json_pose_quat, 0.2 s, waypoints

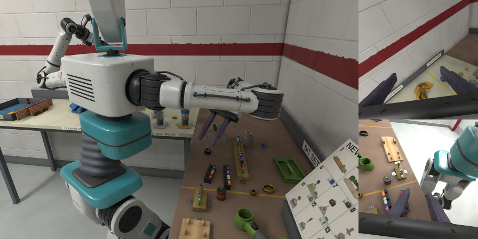R 269 -276 152, -68 11 -72, -1 99 16, 48. L 359 482 467, 88 15 -45, 4 -97 -24, 128. Base. Camera -379 -713 564, 69 62 -38, 66 -75 -2
{"right": {"position": [0.269, -0.276, 0.152], "rotation": [0.365, 0.035, -0.928, -0.071], "gripper": 0.048}, "left": {"position": [0.359, 0.482, 0.467], "rotation": [0.115, -0.850, 0.048, -0.512], "gripper": 0.128}, "base": [0.000, 0.000, 0.000]}

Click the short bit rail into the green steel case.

{"right": {"position": [0.257, -0.297, 0.128], "rotation": [0.313, 0.082, -0.945, -0.044]}}
